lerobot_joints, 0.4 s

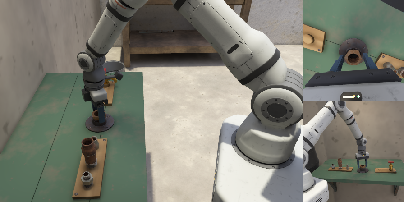R joints 10 45 100 0 35 -55, 607 -97 45, 1 0 -100, -70 71 0, 62. Torso joints 524. Base. Camera 211 578 647, 22 -78 -58, -96 -28 1
{"j1.pos": 10.1, "j2.pos": 45.2, "j3.pos": 99.7, "j4.pos": 0.3, "j5.pos": 34.8, "j6.pos": -54.8, "grip.pos": 56, "t1.pos": 523.9, "forward.pos": 0.0, "left.pos": 0.0, "turn_left.pos": 0.0}

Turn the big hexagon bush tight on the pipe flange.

{"j1.pos": 10.0, "j2.pos": 45.4, "j3.pos": 99.3, "j4.pos": -0.2, "j5.pos": 35.3, "j6.pos": -109.6, "grip.pos": 56, "t1.pos": 523.9, "forward.pos": 0.0, "left.pos": 0.0, "turn_left.pos": 0.0}
